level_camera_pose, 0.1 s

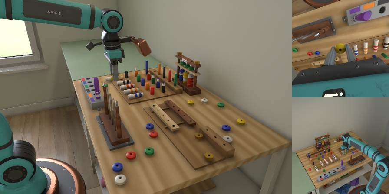R -136 330 851, 0 100 1, -37 -1 93, 31. Base. Camera 1258, -1 45 89, 100 1 0
R466582463500600501463499593031 B500500500

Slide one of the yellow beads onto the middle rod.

R468576449500600500462500593000
